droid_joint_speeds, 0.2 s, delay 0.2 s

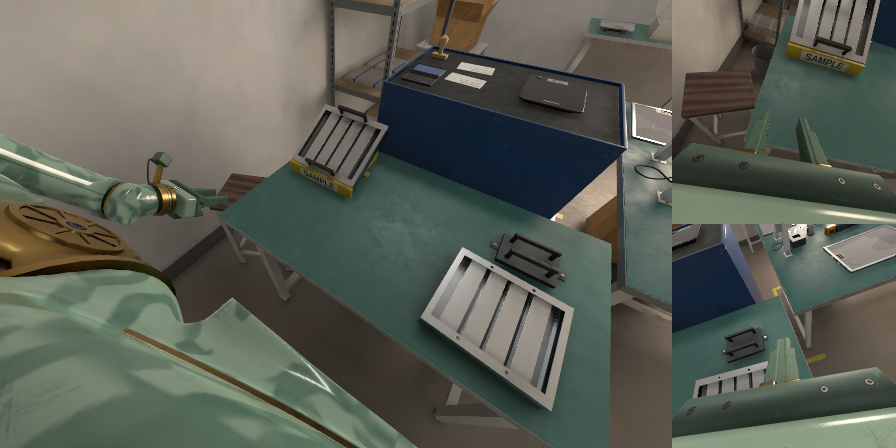R joints 28 59 -23 131 48 -91 -97, 526 -337 229, 81 -13 -58, -16 -99 0, 0. L joints 33 111 -88 115 -73 -32 0, 332 558 117, 79 2 -61, 2 -100 1, 35. Torso joints 296. Base. Head 35 52. Camera 144 43 574, 50 35 -79, 57 -82 0

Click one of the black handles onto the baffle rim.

[0.01, -0.01, -0.01, 0.00, 0.00, -0.02, 0.00, 1.00, 0.00, 0.00, 0.00, -0.01, -0.02, 0.00, 0.02, 0.68, 0.000, 0.000, 0.010, -0.08, 0.00, 0.00]
